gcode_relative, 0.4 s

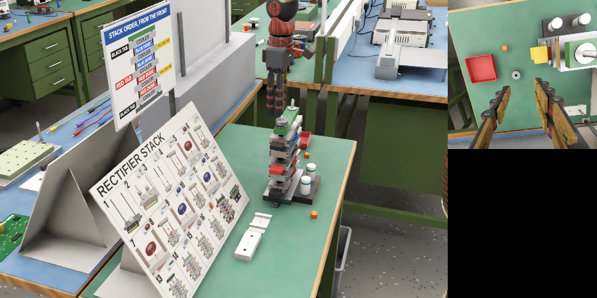R 546 -358 179, 0 -1 -100, 42 91 -1, 43. Camera 665 861 703, 3 -88 -48, -100 -2 -2

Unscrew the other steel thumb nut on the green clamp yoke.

G91 G1 X1.7 Y35.2 Z58.2 A0.3 B0.0 C-45.6 S42.8
